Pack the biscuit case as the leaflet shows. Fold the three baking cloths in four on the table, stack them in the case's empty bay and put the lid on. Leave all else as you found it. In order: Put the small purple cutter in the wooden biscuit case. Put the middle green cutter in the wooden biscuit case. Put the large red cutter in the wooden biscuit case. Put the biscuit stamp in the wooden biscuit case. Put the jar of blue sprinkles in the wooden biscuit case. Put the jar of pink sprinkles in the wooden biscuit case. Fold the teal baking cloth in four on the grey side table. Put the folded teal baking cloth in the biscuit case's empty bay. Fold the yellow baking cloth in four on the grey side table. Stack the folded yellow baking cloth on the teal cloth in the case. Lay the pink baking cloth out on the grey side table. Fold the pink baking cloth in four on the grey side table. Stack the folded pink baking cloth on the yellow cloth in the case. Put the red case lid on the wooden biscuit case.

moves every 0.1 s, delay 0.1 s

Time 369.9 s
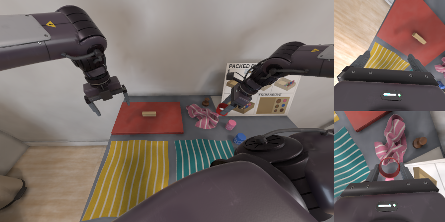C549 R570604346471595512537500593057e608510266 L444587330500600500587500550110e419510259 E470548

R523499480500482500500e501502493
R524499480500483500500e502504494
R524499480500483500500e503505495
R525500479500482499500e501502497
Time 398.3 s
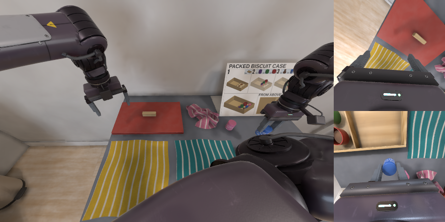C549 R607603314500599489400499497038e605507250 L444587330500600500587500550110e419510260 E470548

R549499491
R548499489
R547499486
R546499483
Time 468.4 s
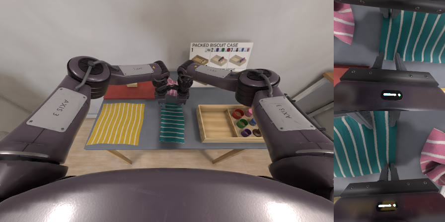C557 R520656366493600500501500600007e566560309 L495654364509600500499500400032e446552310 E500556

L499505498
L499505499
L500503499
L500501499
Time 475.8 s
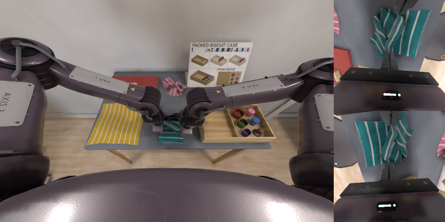C557 R519640316494595530501470595001e592547302 L492641320509595531500531405002e421539307 E500556

L500506492
R499502497 L500501497501500500500
hold
hold
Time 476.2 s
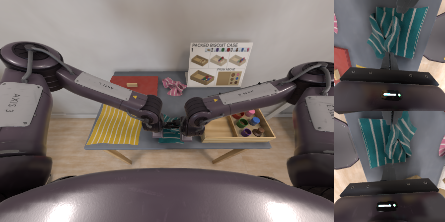C557 R519643313493594535501465594000e590550303 L492644317509593534500535406002e423541308 E500556

R500498499500500500538 L500498499500500500536
R500497499
R500497499 L500497499
R499497499 L499496499
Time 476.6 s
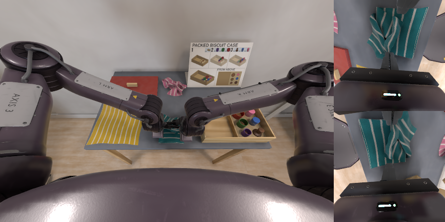C557 R519643313493594534501466594000e591549302 L492643317509593534500535406002e423541308 E500556

R499497499 L499497500
R500497499 L500498500
hold
hold
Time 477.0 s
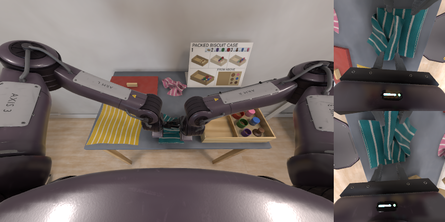C557 R519642313493594534501466594038e591549302 L492642318509593534500535406038e422541307 E500556

L500499499
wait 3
R499500499
hold
hold
R499499499
hold
hold
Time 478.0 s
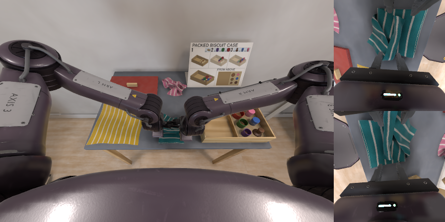C557 R519642313493594534501466594038e590549303 L492642318509593534500535406038e422540307 E500556

R500501498498500500504 L501501497498500500504
R500503496495500500500 L501502495495500500500
R501505494492500500500 L502505491492500501500
R501507492489500499500 L502507487489500502500
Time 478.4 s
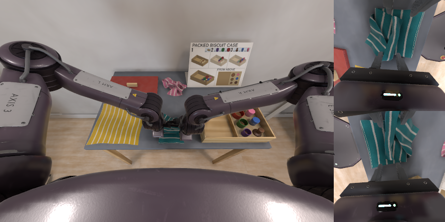C557 R519643312493595530501470596040e591549302 L492643316509595530500530405040e422541307 E500556

R502509491486499499500 L503508485486500502500
R501509490485499500500 L503509485485499501500
R501509491486500500500 L503509486486499501500
R501510492488500499500 L502510488488500502500
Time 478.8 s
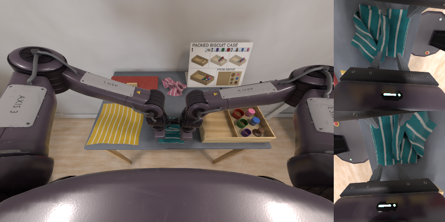C557 R520647308494599509500491600042e592551302 L494647310506599509500509400042e423544308 E500556

R501511494493500499500 L501511492493500501500
R500512496 L500512495
R500513498 L499513497e503507501
R500513499 L500512499500500500500e503505501
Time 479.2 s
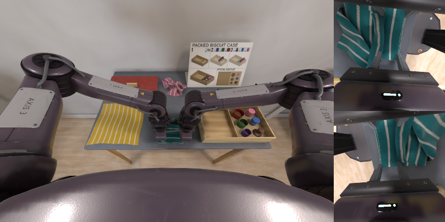C557 R520652306495600500500500600042e591554302 L494652307505600500500500400042e425548309 E500556

R500510500 L500509500e503504501
R500506499 L500507499
R499504499 L500505499
R499503499 L499503499
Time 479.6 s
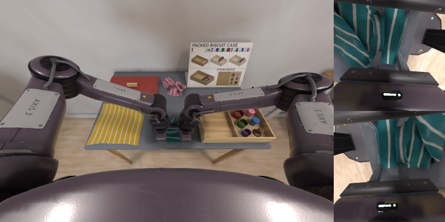C557 R520656307495600500500500600042e591557302 L494656307505600500500500400042e427550309 E500556

R500502499 L499503499
hold
R500503499
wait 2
R500502499500500500496 L499503499500500500496
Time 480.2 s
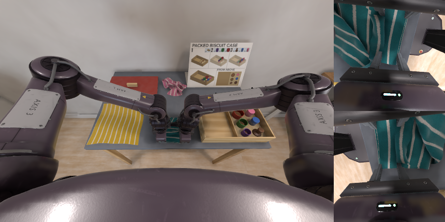C557 R520657307495600500500500600042e590557303 L494657308505600501500501400042e427550310 E500556

hold
hold
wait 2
R500502499500500500497 L499503499499500500497
hold
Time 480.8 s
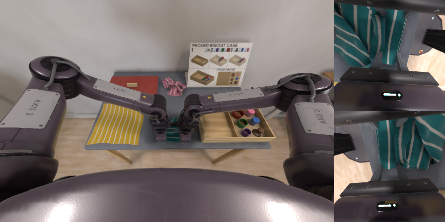C557 R520657307495600500500500600038e591557302 L494657308505600501500501400038e427550309 E500556

L499503499500500500500
R500502499500500500497 L499503499500500500497
R500502500
hold
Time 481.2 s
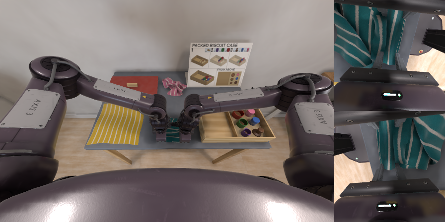C557 R520657307495600500500500600032e591557302 L494657308505600501500501400033e427550309 E500556

hold
R501502500500500500496 L499503499500500500496
L499503500
L499503500499500500497
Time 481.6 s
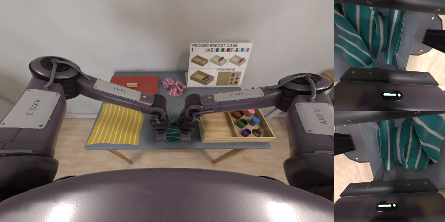C557 R520657307494600500500500600028e591557302 L494657308505600501500501400029e427550309 E500556

R501502500500500499496 L499503500499500500495
hold
R500502500500500500497 L499503499500500500500
R500502500500500500490
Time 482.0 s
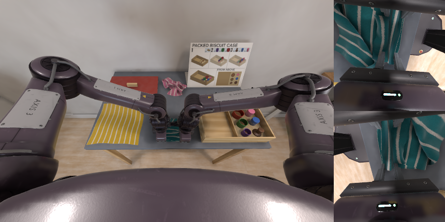C557 R520657307495600500500500600022e591557302 L494657309505600500500500400024e427550309 E500556

hold
R501502499500500500509
R501502499500500500505 L499503499500500500495
hold
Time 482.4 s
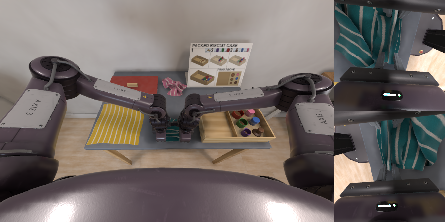C557 R520657308494600500500500600015e591557302 L494657309505600501500501400024e427550309 E500556

R501502500
hold
hold
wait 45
R501502500500501499495 L499503499499500500496
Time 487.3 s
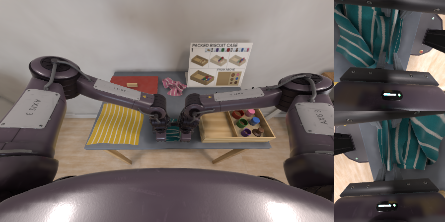C557 R520657308494600500500500600020e591557302 L494657309505600501500501400020e427550309 E500556

L499503500
L499503500500500500496
hold
hold
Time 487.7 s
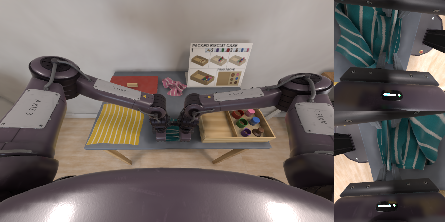C557 R520657308495600500500500600015e591557302 L494657309505600501500501400016e427550310 E500556

L499503499499500500497
hold
hold
R501502499500500500496 L499503498500500500497
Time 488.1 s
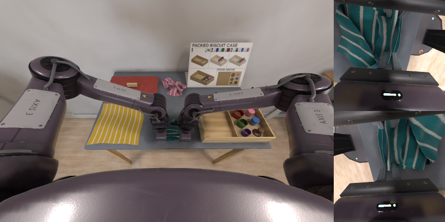C557 R520657308495600500500500600015e591557302 L494657309505600500500500400013e427550309 E500556

R501502500 L499503499
hold
hold
hold
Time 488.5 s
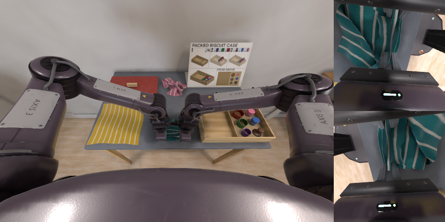C557 R520657308494600500500500600014e591557302 L494657309506600501500501400011e426550309 E500556

R500502499500500499497
L499503499500500500497
R501502500500500500497
hold
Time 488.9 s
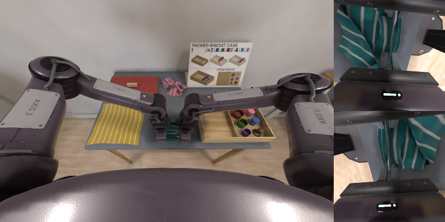C557 R520657308495600500500500600009e590557302 L494657309506600501500501400011e426550309 E500556

hold
L499503499499500500497
hold
hold
